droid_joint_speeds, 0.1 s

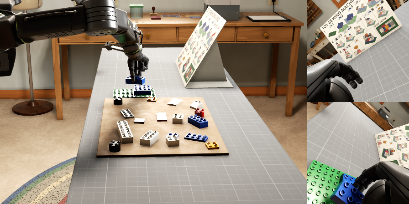R joints 103 28 -116 96 88 -34 18, 544 -10 78, 0 -1 -100, 59 81 -1, 26, tips 12 19 104, 19 57 105, 6 57 105, -9 36 47, -18 35 43. L joints 122 81 -110 119 77 -69 41, 483 340 202, 0 0 -100, -100 1 0, 44, tips 13 -11 104, 20 -67 105, 5 -67 105, -9 -34 55, -18 -32 50. Torso joints 645. Base. Camera 75 -1644 565, 30 90 -32, 95 -31 0

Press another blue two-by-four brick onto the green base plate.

[-0.42, -0.34, 0.45, -0.42, 0.68, -0.35, -1.45, 0.86, 0.000, 0.000, 0.000, 0.000, 0.000, 0.000, 0.000, 0.000, 0.000, 0.000, 0.000, 0.000, 0.000, 0.000, 0.000, 0.00, 0.00, 0.00, 0.00, 0.00, 0.00, 0.00, 0.46, 0.000, 0.000, 0.000, 0.000, 0.000, 0.000, 0.000, 0.000, 0.000, 0.000, 0.000, 0.000, 0.000, 0.000, 0.000, 0.000, 0.000, 0.000, 0.00]
